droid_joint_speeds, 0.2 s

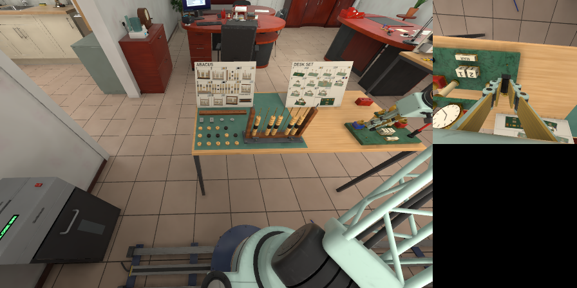R joints 53 45 90 29 35 106, 664 -692 865, 36 -2 -93, 3 100 -1, 19. Torso joints 24. Base. Camera 55 211 1447, 62 1 -79, 1 -100 0

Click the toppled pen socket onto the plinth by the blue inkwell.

[0.19, -0.02, 0.33, 1.35, -0.16, -1.45, 0.94, 0.000, 0.000, 0.000, 0.00]
